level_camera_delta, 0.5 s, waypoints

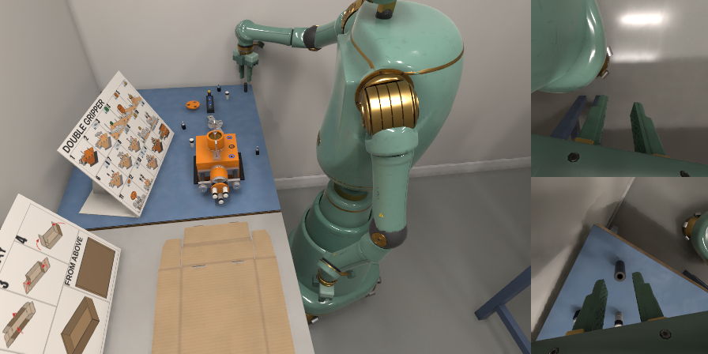R -65 763 1387, -1 100 0, 80 0 -61, 32. L 244 1155 541, 0 100 0, -10 0 -99, 30. Base. Camera 1638, 2 71 70, 100 -3 0

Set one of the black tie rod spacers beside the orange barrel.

R500536499500501500500 L500500500 B500500500
